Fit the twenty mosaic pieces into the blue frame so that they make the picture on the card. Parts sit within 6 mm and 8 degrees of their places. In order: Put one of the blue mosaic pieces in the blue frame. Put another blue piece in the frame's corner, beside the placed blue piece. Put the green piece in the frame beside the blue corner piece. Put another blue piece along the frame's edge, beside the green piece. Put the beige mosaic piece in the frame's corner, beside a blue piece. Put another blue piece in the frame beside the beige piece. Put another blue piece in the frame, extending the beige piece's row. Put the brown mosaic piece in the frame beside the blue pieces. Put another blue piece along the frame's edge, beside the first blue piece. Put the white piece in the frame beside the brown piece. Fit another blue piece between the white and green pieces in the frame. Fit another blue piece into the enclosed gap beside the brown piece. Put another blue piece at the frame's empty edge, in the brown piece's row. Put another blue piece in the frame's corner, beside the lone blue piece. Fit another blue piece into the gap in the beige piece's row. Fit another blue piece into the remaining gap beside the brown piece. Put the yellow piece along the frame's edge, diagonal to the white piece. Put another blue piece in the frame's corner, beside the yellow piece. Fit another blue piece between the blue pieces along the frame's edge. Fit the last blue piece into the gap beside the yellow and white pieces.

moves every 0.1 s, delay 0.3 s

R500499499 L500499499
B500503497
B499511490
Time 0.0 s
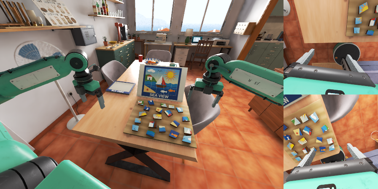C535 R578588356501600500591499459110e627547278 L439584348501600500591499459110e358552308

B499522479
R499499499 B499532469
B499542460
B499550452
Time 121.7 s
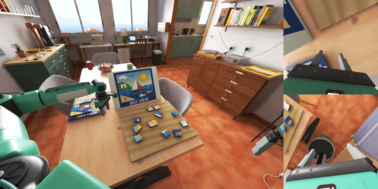C535 R602583284501600500591500459110e657551212 L442630377499600501472500404054e369568324

L565499482500514499500e546508536
L566500484499514500500
L566499487500514500500
L567499489500514499500
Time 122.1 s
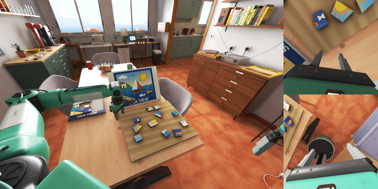C535 R602583283500600500591500459110e657551212 L470630367499600501452501412054e385571338

L567499491500514499500
L567499493500514499500e565504522
L568500495500514499500e567501518
L567501497500514499500
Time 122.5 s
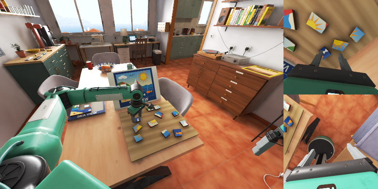C535 R602583283500600500591500459110e657551212 L495630362499600500437500422054e403574348

L567502499500514499500
L567503500500514499500
L566504502500514499500
L564504503501513499500
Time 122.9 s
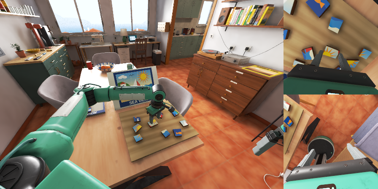C535 R602583283500600500591500459110e657550212 L524631361500600500422500437054e431575356

L560503505501512499500
L548502505500510499500e551495489
L535502504500508499500e538495490
L520501503501505499500e523498493
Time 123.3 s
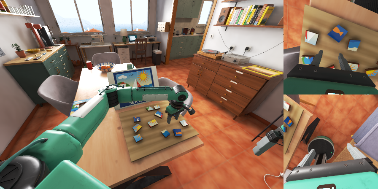C535 R602583283500600500591500459110e656550212 L556633361500600500410500456054e466577354

L509500502e512503495
L502499502e505501498
Le502501499
hold
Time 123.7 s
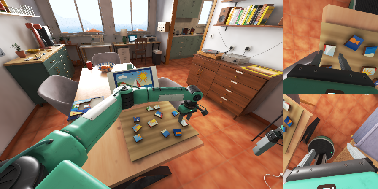C535 R602583283500600500591500459110e656550212 L569634363500600500406500466054e476575352

hold
hold
hold
L498499500
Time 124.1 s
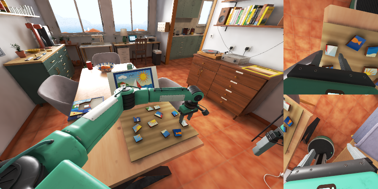C535 R602583283500600500591500459110e656550212 L570634363500600500406501466054e477576351

L497499500
L497499500
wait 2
L499502500500501500500
L499506500
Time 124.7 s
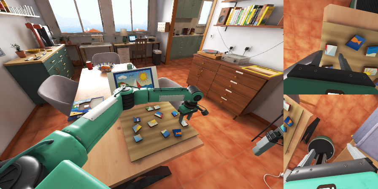C535 R602583283500600500591500459110e656551212 L569634364501600500406501466054e476576351

L499510500
L499511500
L499510499
L499507499
L499504499
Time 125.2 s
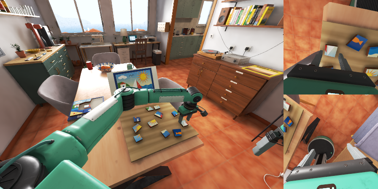C535 R602583283500600500591500459110e656551212 L569637364500600500406500467054e477577351

hold
hold
L499499500500500500474
hold
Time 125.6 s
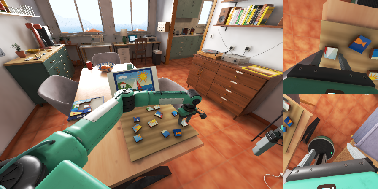C535 R602583283500600500591500459110e656551212 L569641364500600500406500467054e477579351

hold
hold
hold
hold
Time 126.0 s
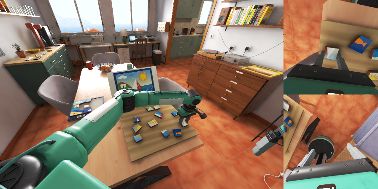C535 R602583283500600500591500459110e656551212 L570641364500600500406500467041e477579351

L499493499
L499487499
L499481499
L497478499
L489479498
L478484496
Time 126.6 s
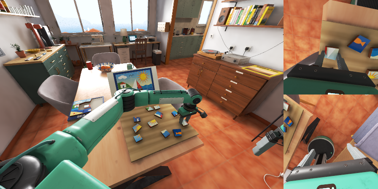C535 R602583283500600500591500459110e656551212 L570638364500600500406500467041e477578351

L460491494e462498511
L445495492e447500512
L435498491500501500500e437501510
L432499492e435501506
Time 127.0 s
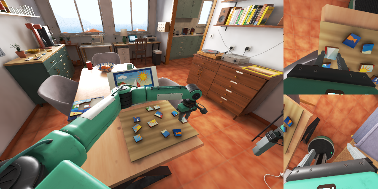C535 R602583283500600500591500459110e656550212 L563630362501600501406501467041e467575354

L431500494e434501501
L431500496e435499497
L431500499
L431500501499501501500
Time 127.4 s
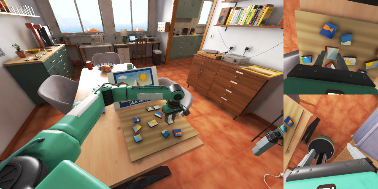C535 R602583283500600500591500459110e657551211 L540629359501600501405502467041e446575357

L430499504
L430499506
L431499509e438492473
L432500512500501501500e442489470
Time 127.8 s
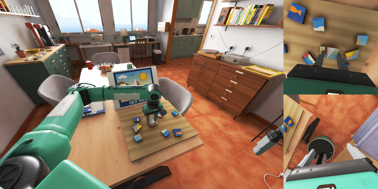C535 R602582283500600500591500459110e657550211 L511629359501600500405501468041e418574354

L433500514
L434499515
L435499518
L435499521
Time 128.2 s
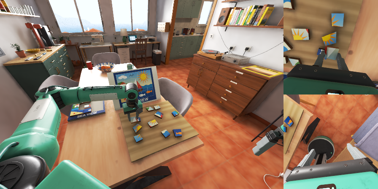C535 R602583283500600500591500459110e657551212 L482629363501600500405501469041e391571342

L437499524500501500500
L438499526
L439500528
L440500530
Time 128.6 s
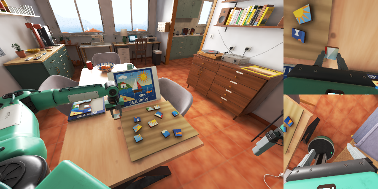C535 R602583283500600500591500459110e657551212 L454629371500600500405500469041e372568327

L442500533
L443502535501501500500
L445504536
L446504538e504498508
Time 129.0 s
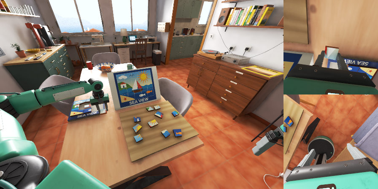C535 R602583284500600500591500459110e657551212 L427630383501600500405501470041e363565316

L449504539e510500514
L454503538
L464504531500501501500
L474501524
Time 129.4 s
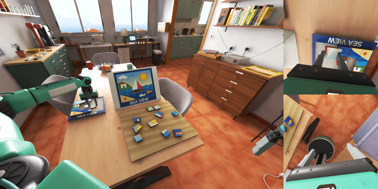C535 R602583284500600500591500459110e657551212 L403632399501600500404501471041e362565316

L485500514
L494499507
hold
L501498500
